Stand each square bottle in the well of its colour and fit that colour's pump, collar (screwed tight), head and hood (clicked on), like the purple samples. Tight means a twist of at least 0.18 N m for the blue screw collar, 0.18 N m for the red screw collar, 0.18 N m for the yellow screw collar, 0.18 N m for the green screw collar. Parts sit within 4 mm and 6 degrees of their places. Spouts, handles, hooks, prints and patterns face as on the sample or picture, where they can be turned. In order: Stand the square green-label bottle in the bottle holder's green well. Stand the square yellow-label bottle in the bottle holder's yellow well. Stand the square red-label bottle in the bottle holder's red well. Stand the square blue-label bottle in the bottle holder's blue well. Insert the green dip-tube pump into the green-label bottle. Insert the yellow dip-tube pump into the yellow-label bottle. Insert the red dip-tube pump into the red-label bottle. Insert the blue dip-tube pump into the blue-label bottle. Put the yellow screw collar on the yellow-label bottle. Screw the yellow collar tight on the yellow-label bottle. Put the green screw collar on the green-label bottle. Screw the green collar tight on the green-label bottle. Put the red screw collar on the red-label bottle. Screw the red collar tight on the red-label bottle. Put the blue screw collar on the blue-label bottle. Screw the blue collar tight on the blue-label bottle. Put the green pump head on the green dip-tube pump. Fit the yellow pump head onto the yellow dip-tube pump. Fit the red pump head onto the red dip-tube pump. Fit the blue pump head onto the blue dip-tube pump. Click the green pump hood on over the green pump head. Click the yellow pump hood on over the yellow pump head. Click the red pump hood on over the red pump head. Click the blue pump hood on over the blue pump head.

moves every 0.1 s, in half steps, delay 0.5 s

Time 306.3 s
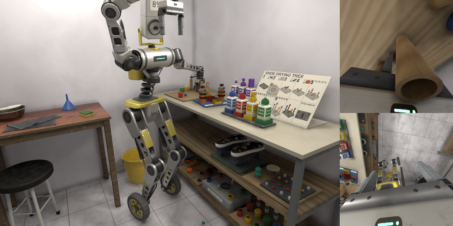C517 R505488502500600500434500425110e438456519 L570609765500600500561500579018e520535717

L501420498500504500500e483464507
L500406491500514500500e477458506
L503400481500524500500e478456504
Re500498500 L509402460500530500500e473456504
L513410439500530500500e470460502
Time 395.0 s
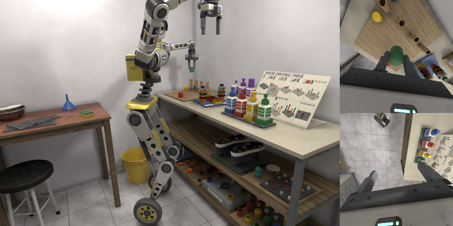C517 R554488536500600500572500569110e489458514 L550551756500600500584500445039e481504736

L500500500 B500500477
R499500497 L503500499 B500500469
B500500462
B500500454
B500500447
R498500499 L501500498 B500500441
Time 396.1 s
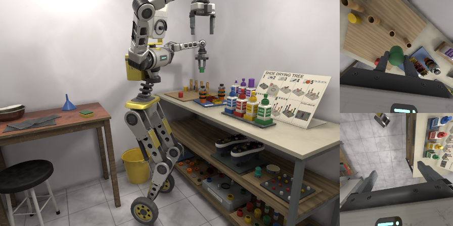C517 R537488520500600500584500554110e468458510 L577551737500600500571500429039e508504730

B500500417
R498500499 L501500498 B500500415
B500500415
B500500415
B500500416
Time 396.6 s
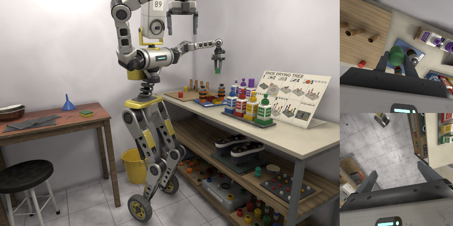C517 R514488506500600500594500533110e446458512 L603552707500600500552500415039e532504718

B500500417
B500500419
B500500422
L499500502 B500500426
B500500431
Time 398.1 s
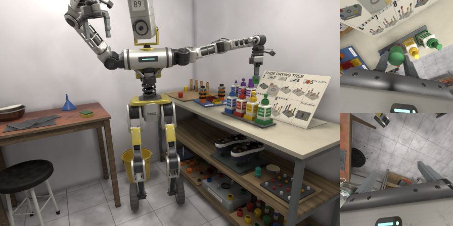C517 R419488504500600500588500452110e378458560 L628552572500600500472500404039e590504631

hold
hold
hold
L504500475
L509502446500502500500
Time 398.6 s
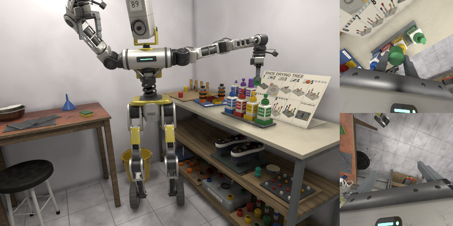C517 R413488507500600500585500447110e376458564 L626551562500600500466500406039e591505625

L516508416500504500500
L517512401500506500500
L512520414
L510526442
L506520471
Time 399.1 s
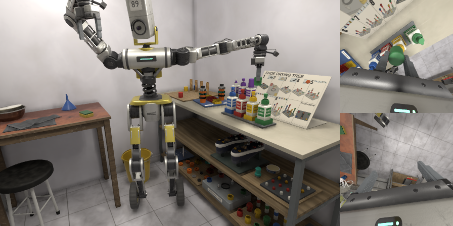C517 R413488507500600500585500447110e376458564 L627552557500600500465500406039e592506620

L503514490
hold
hold
L499500502
hold
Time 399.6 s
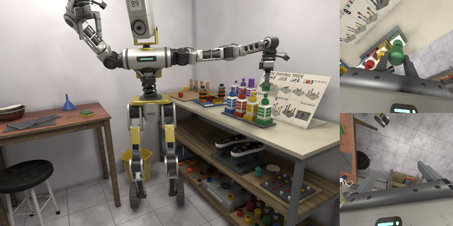C517 R413488507500600500585500447110e376458564 L630557539500600500463500407039e595514601

hold
hold
L498514499
L498530499
L498542499
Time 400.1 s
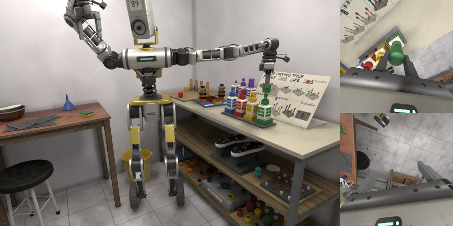C517 R413488507500600500585500447110e376458564 L630558539500600500463500407039e595514601

L500544500
L499538502
L500528500
L502526501
L503528499
L503534499
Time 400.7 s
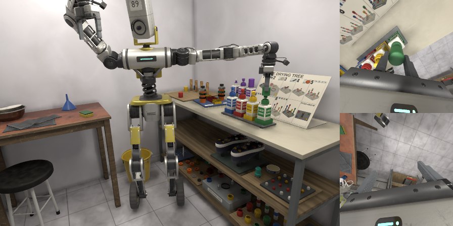C517 R413488507500600500585500447110e376458564 L630564539500600500463500407039e595514602

L504542500
L504542500
L504538502504500502500
L504534502
hold
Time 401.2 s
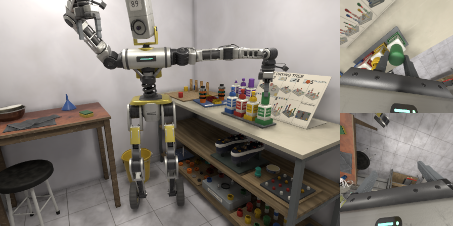C517 R412488507500600500585500447110e376458564 L630569539500600499463499407039e595514602

L504530502
L502518501
L500508500
L500502500
L500500500502500501517
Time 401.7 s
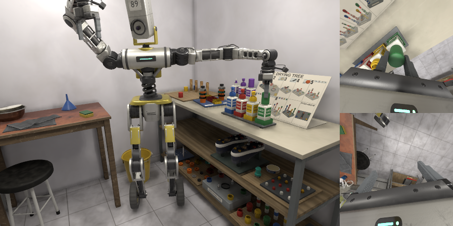C517 R412488507500600500585499447110e376458564 L630571539500600499462499407039e595514602

hold
hold
hold
hold
hold
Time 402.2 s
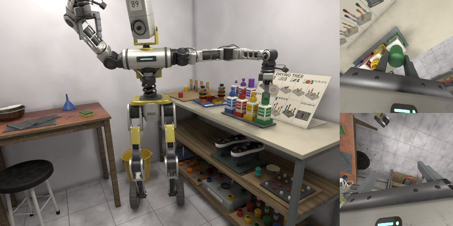C517 R413488507500600500585500447110e376458564 L630571539500600500462500407039e595514602

L500482500
L499462502
L500454509
L501458521499504497500
L503470542496514494500
L504480563496524491500e489468578
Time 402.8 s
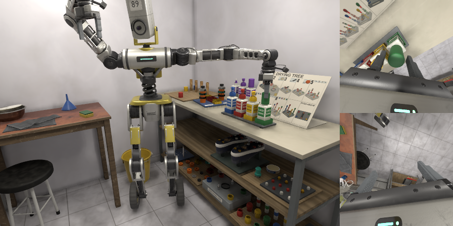C517 R413488507500600500585500447110e376458564 L630570539500600500462500407056e595514602

L504488576495528488500e482460587
L504492581492530489500e474462595
L503494578492528489500
L502492566491524491500
L501496550495518493500
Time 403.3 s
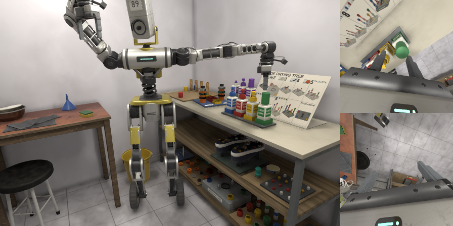C517 R413488507500600500585500447110e376458564 L630560547504600498454500411056e594509612

L501496534497512496500
L501498516498506499500
L502500505500502500500
hold
hold
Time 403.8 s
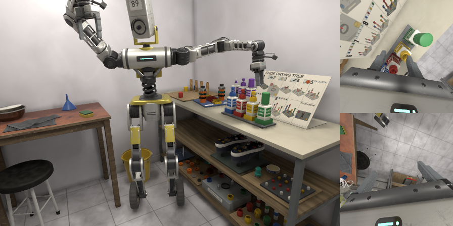C517 R413488507500600500585500447110e376457564 L631558565512599489435500424056e587501633

hold
B500500505
B500500513
B500500522
B500500530
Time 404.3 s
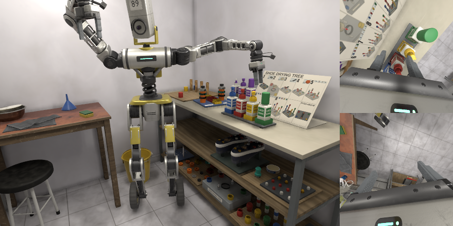C517 R413488507500600500585500447110e376457564 L631558568513599489432500426056e586501635

R503500499 L501500503 B500500539
B500500548
B500500555
B500500562
L499500502 B500500567
B500500573
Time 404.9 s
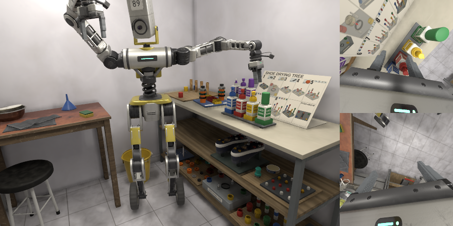C517 R419488504500600500588500452110e378457559 L633558577513599489437500422056e584501642

B500500577
R502500501 B500500580
B500500582
B500500583
L499500502 B500500584
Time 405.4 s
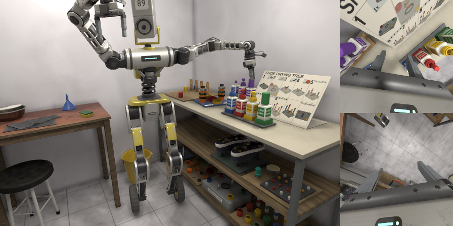C517 R446488496500600500596500474110e396457538 L636558618515599493457500410056e571501672

B500500583
B500500581
B500500578
B500500574
B500500569
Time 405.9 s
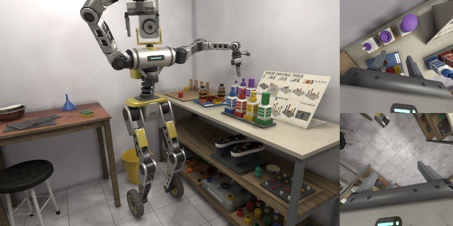C517 R481488496500600500600500504110e421457520 L626558669517599498486500401056e548501702

L501500498 B500500563
B500500557
R499500497 B500500550
B500500542
B500500534
